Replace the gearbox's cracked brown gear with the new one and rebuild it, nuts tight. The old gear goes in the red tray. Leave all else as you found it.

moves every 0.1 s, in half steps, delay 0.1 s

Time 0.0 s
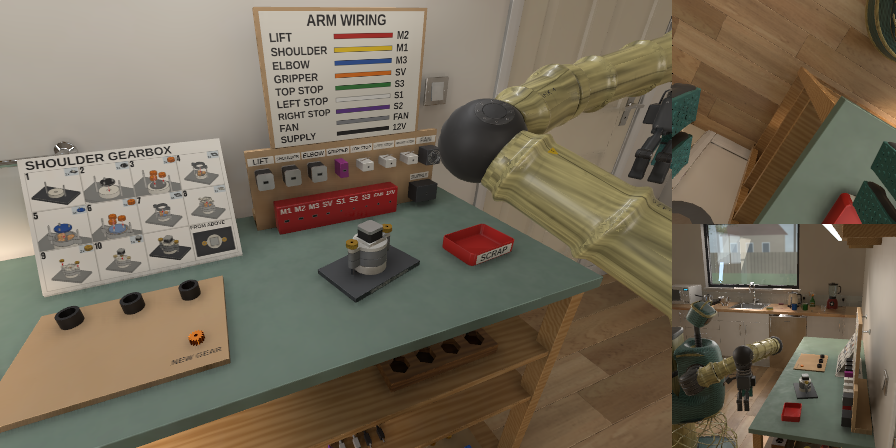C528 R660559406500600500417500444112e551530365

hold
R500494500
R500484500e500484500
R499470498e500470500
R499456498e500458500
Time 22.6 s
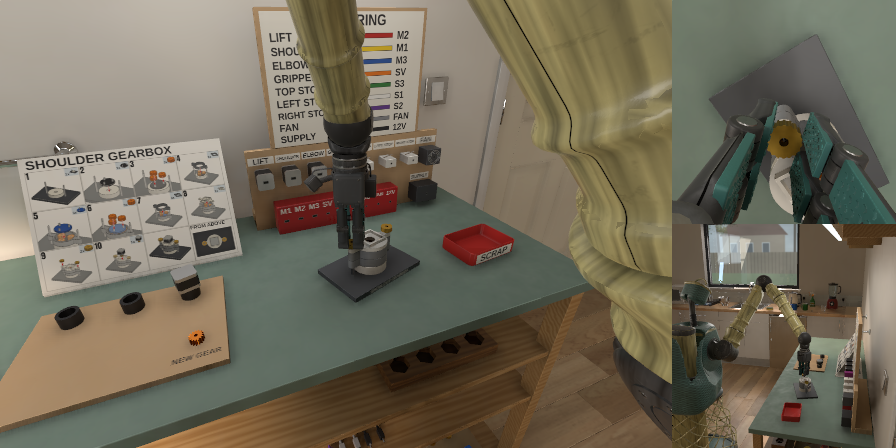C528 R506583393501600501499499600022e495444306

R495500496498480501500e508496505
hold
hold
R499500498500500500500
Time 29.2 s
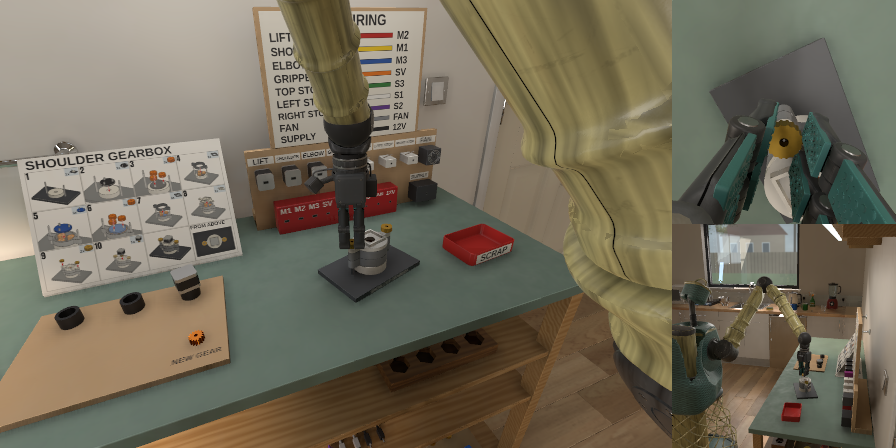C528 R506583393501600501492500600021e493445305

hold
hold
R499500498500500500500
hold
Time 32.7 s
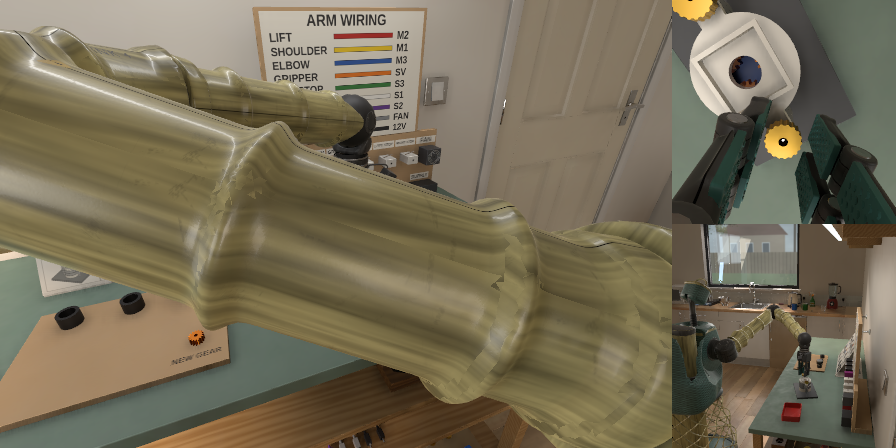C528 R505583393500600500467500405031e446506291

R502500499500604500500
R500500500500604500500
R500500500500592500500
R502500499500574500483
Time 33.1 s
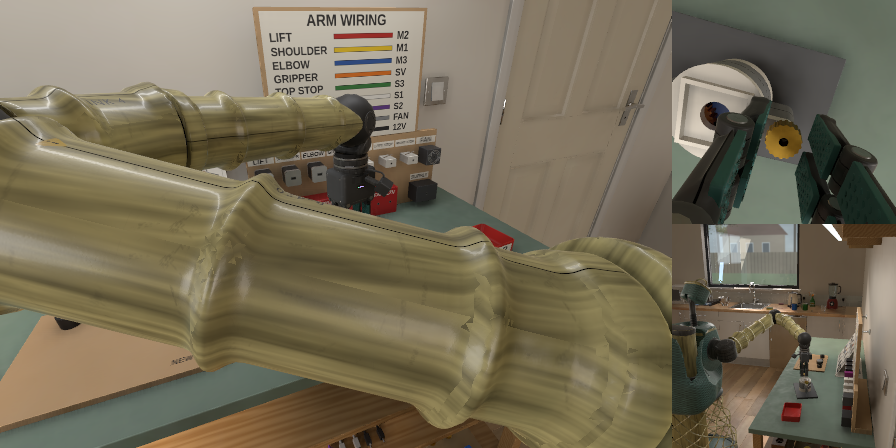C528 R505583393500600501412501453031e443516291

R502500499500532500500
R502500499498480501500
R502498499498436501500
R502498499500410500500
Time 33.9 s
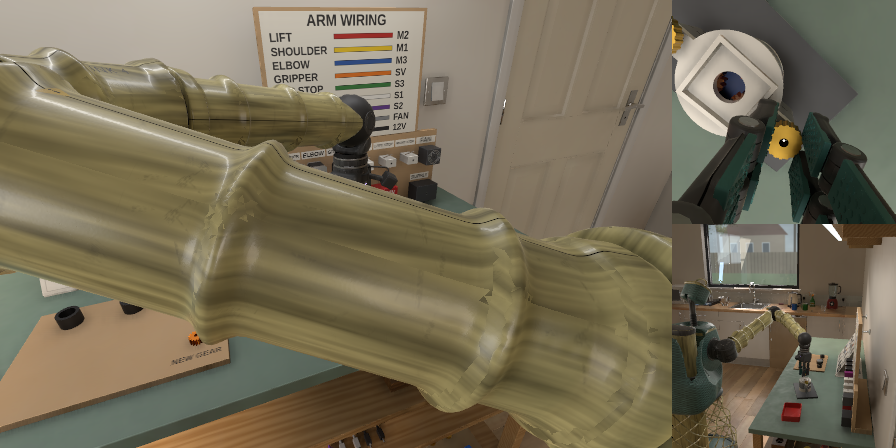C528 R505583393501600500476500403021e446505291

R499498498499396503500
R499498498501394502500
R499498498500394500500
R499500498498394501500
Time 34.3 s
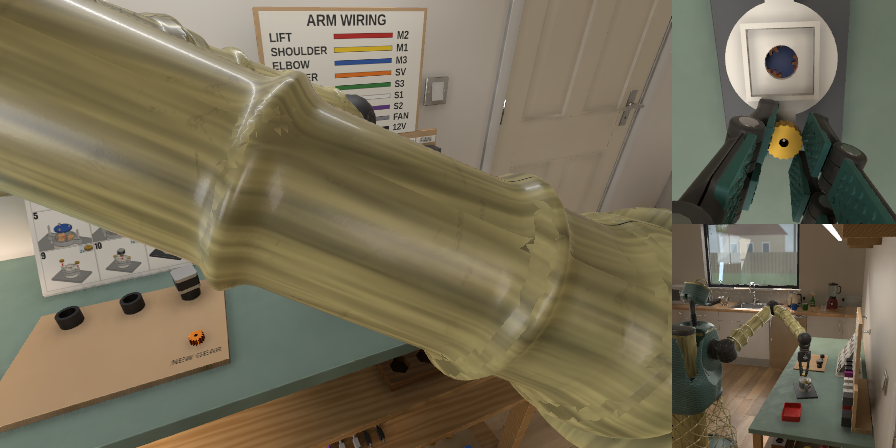C528 R506583393500600500553500415021e451493291

R499500498498392501500
R499500498499390503500
R499500498499390503500
R499500498498390501500
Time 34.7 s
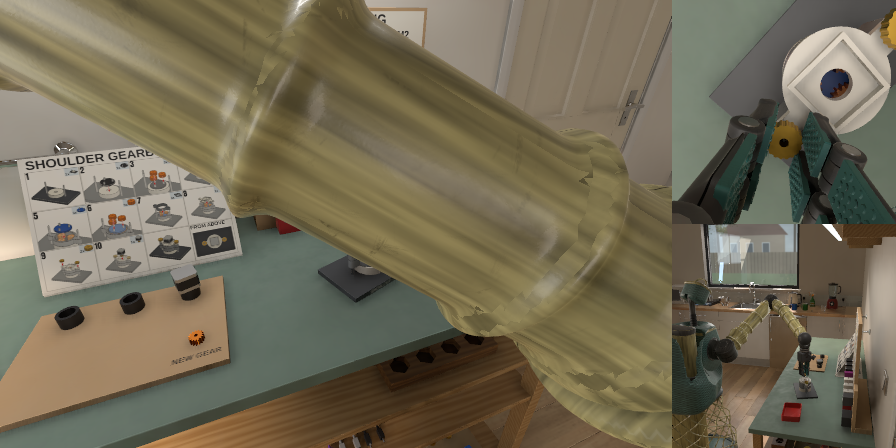C528 R506583393500600500596500471021e456483292

R498500497498390501500
R498500497499390503500
R498500497499390503500
R498500497498390501500
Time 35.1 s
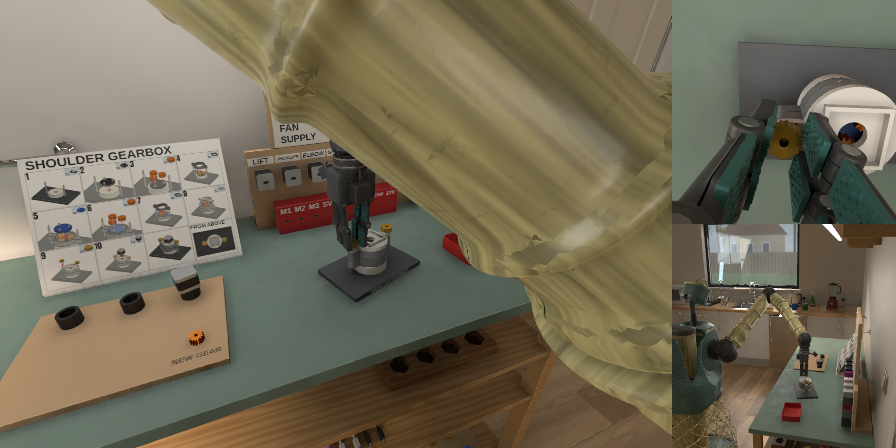C528 R506583393501600501580499560021e469465296

R498500497498390501500e576424529
R498500497497390502500
R498498497498398504500
R496498498498416504500
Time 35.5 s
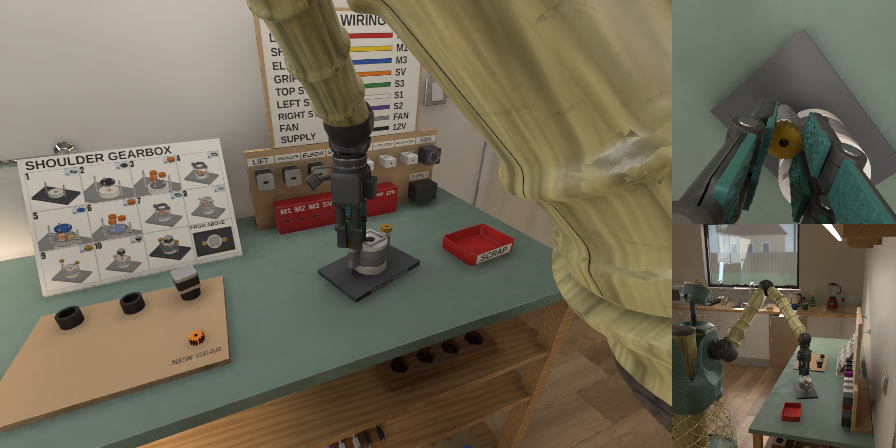C528 R506583393501600501521499598021e481454300

R496498498498438501500
R496498498498468501500
hold
hold
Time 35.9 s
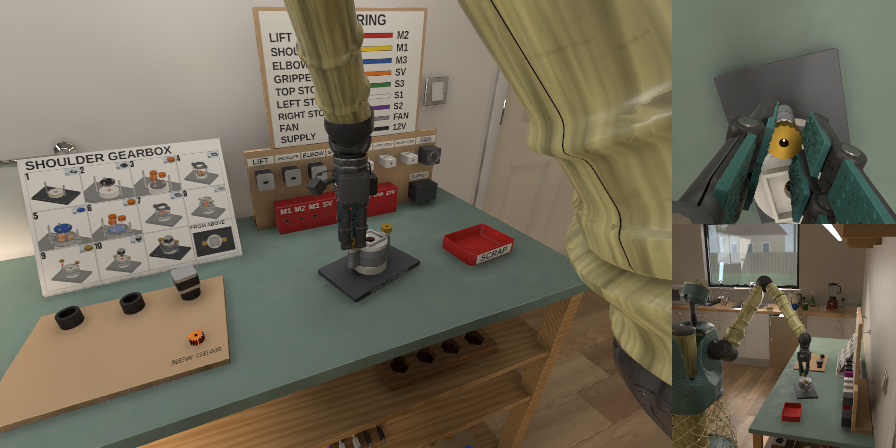C528 R506583393501600500483500599021e491446304

R499500498500500500500
hold
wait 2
R500500500500500500500
hold
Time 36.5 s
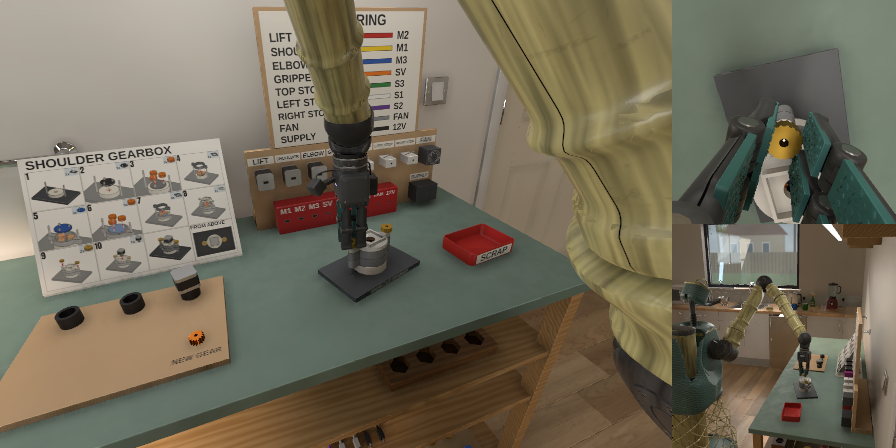C528 R506583393501600501482500598021e491446305

hold
hold
R500500500500500500500
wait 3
R500500500500506500510
R499500498498528501500
R496500498498554501500
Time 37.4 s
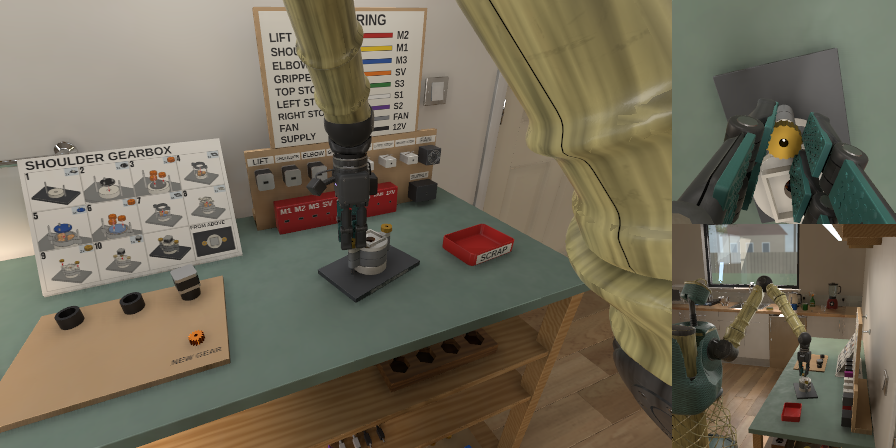C528 R506583393501600500487500599029e491446304

R498500497500580500500
R501500497500600500500
R502498499500608500500e430564473
R500500500500608500500
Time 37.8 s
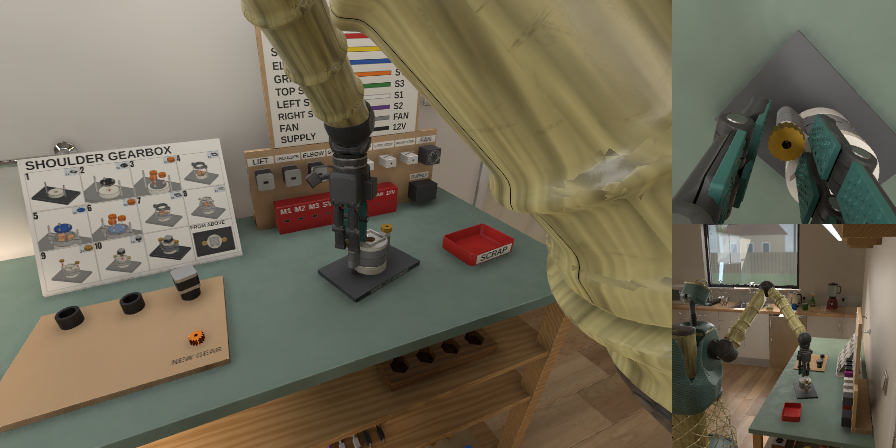C528 R505583393500600500558500582031e475460298

R502500499500608500500
R502500499500610500500
R501500502500610500500
R500500500500610500500
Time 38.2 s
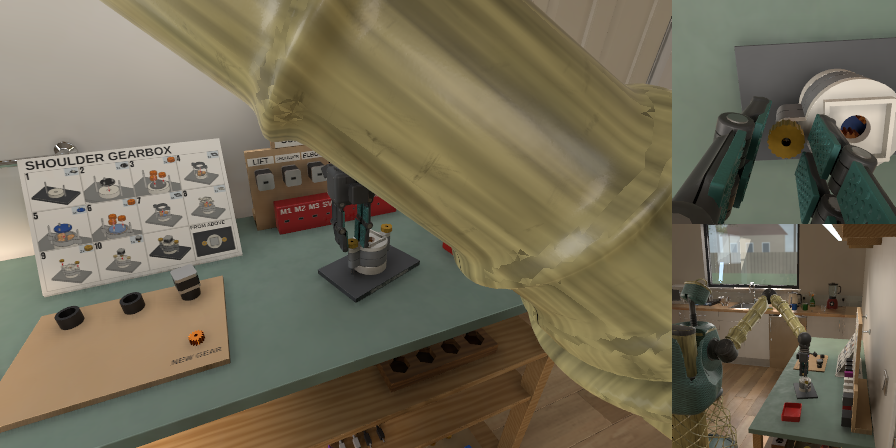C528 R505583392500600500597500523031e464471294

R502500499500610500500
R502500499500608500500
R503500501500610500500
R502500499500610500500
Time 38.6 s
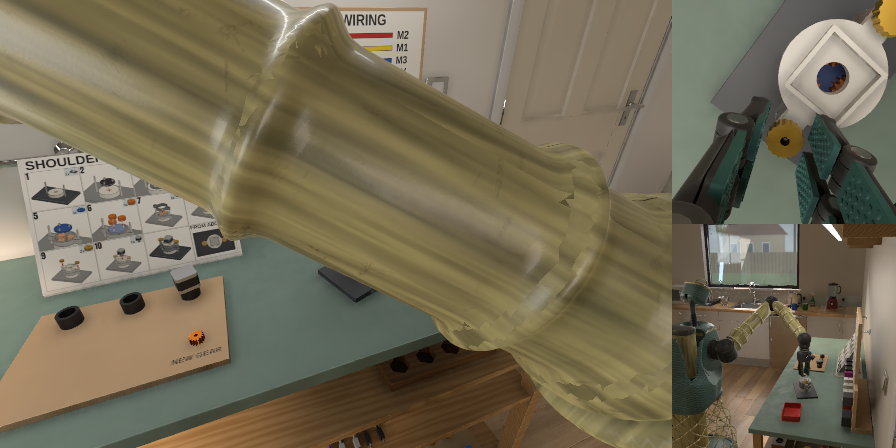C528 R505583393500600500576500435031e453490291

R502498499499606498500
R502498499499604498500
R500500500500606500500
R500500500500604500500
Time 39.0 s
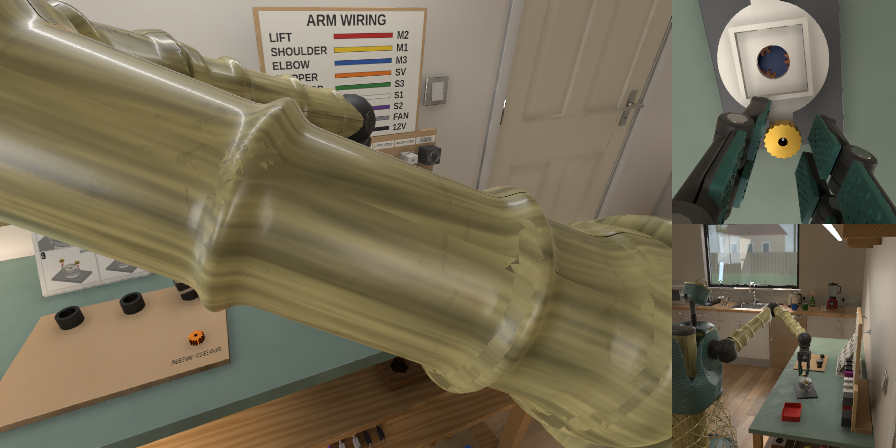C528 R505583393500600500506500400031e447503291

R502500499500604500500
R502500499500604500500
R502500499500604500500
R502498499500604500500
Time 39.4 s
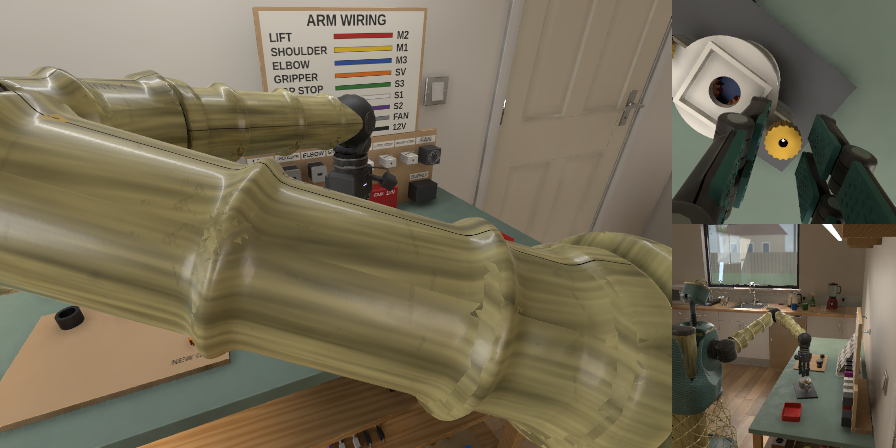C528 R505583393500600500434500425031e444513291

R502500499500594500500
R502500499500574500483
R500500500500532500500
R500498500500480500500
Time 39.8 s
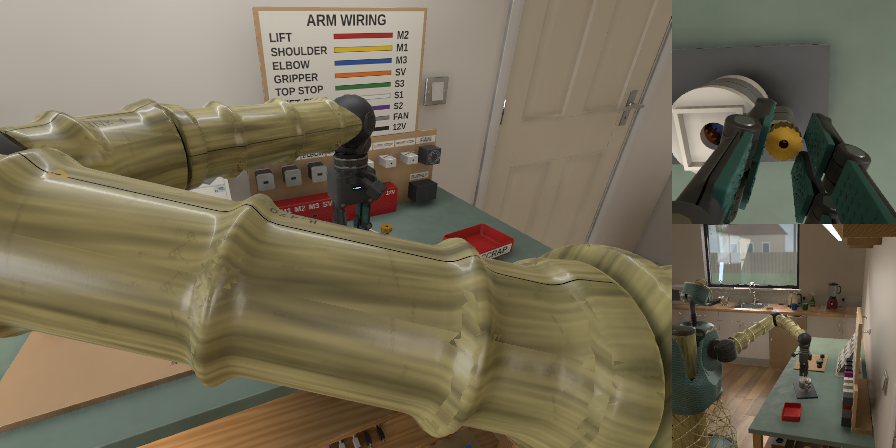C528 R505583393500600500405500467021e442519291

R502498499501436502500
R502498499501410502500
R502498499500398500500
R500498500500394500504
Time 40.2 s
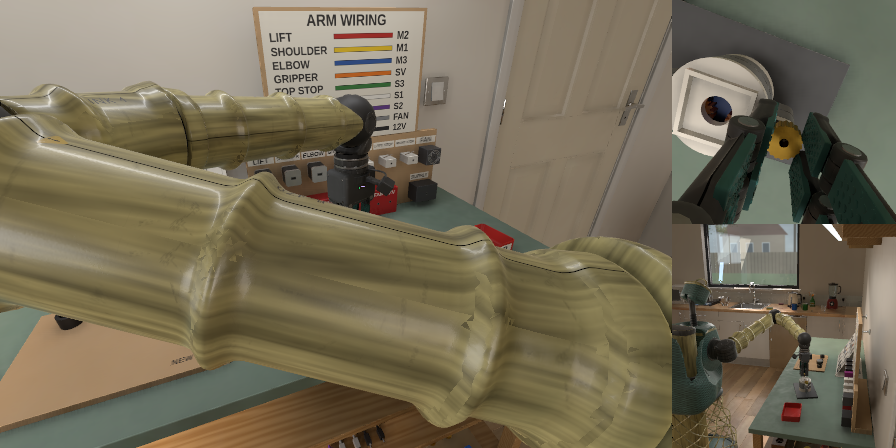C528 R505583393500600501441500419021e444511291

R499498498500396500500
R499498498500396500500
R499498498498396501500
R499500498498396501500
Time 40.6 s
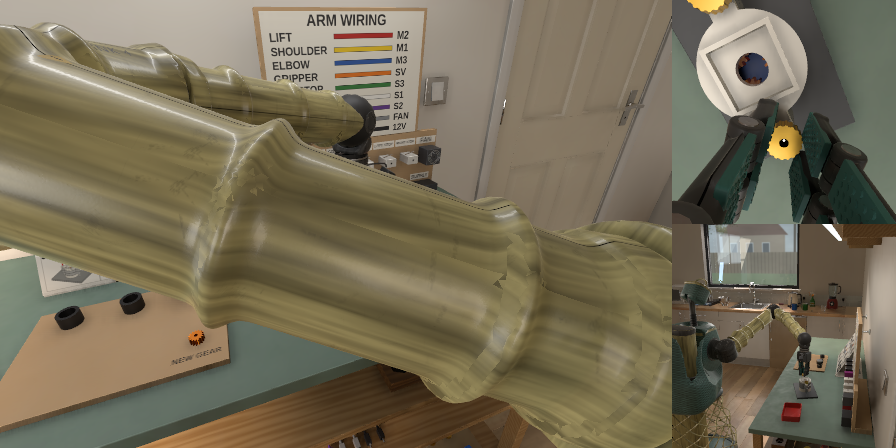C528 R506583393500600500515500401021e448500291

R499500498500396500500
R499500498500396500500
R499500498498394501500
R499500498498392501500
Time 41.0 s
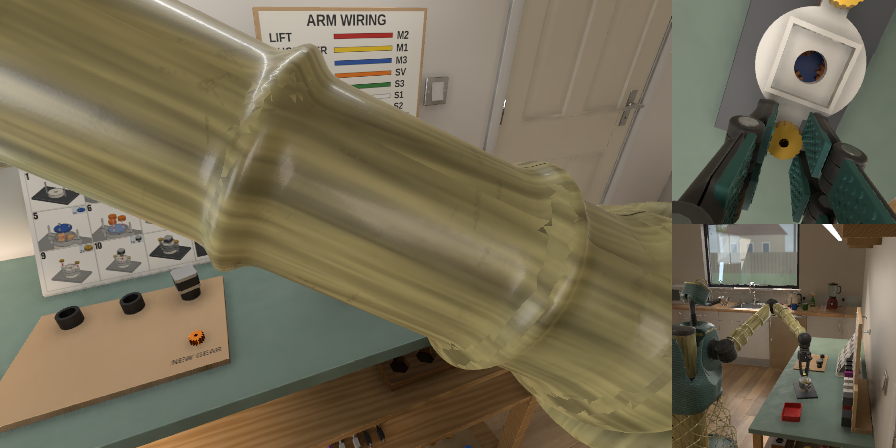C528 R506583393501600501575500434021e452492291

R499500498499390503500
R499500498499390503500
R499500498498390501500
R498500497498392501500
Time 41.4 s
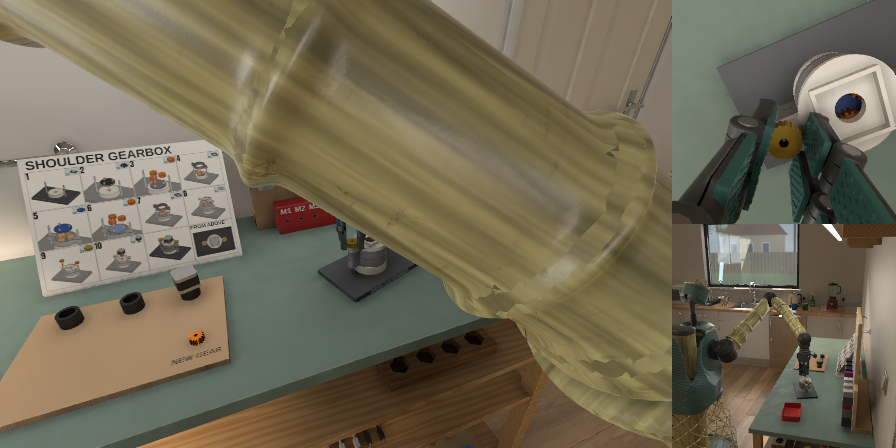C528 R506583393501600500598499521021e462475294

R498500497498392501500
R498500497499390503500
R498500497498390504500e573422528
R498500497497390502500
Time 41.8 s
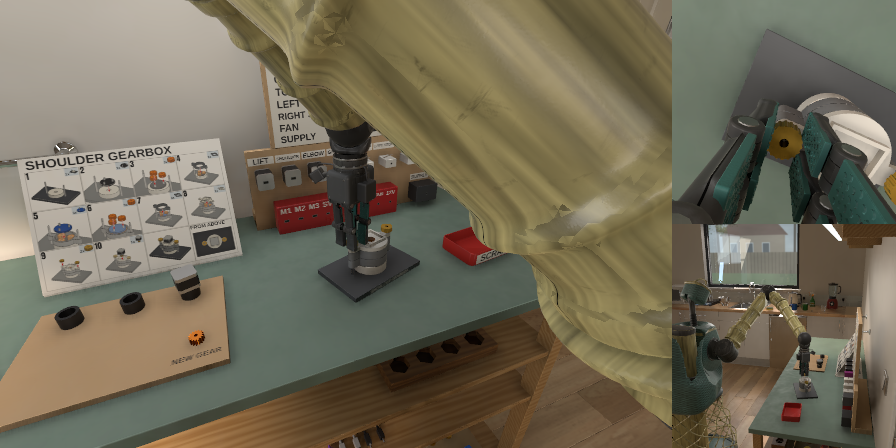C528 R506583393501600501560499580021e470464296

R496500498498394501500e581428533
R496500498498414501500
R496500498498438504500
R496500498499466503500
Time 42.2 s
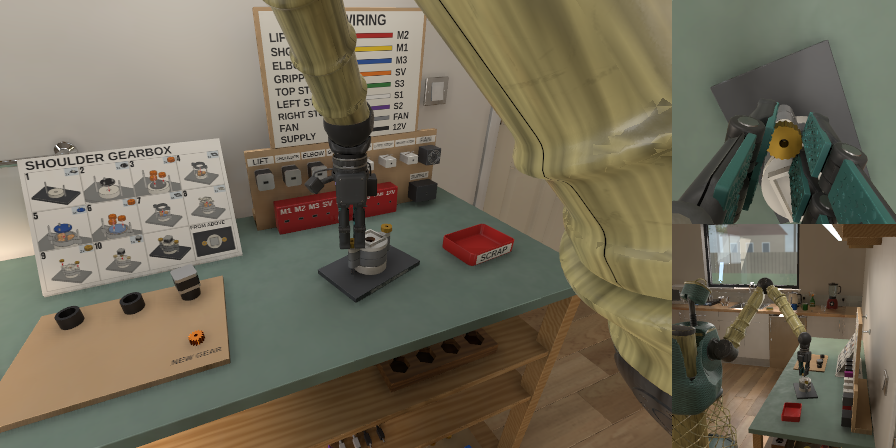C528 R506583393501600500489500599021e488448303

hold
hold
R499500498500500500500
hold
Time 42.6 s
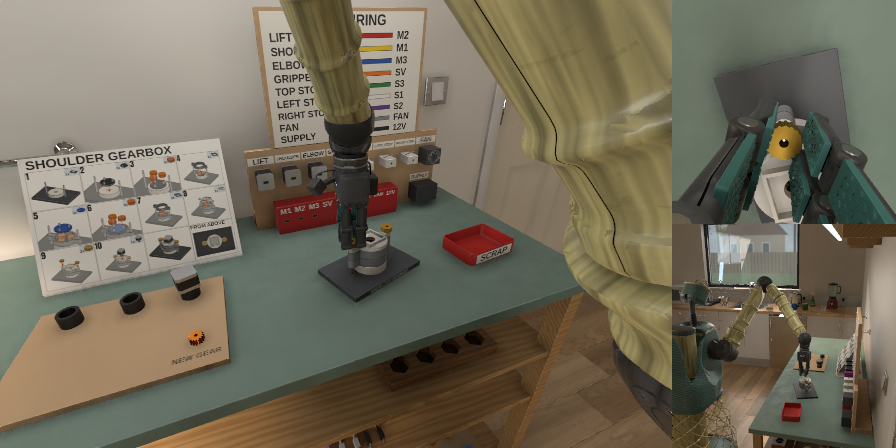C528 R506583393501600500483500599021e490447304

hold
hold
R500500500500500500500
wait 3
R500500500500500500500
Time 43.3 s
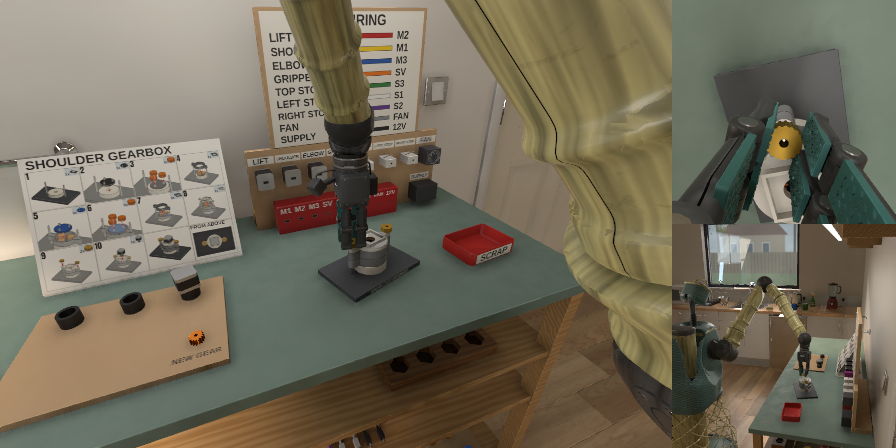C528 R506583393501600500482500598021e490447304

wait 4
R499500498498528501510
R496500498498558501500
R496500498500582500500
R501500497500600500500
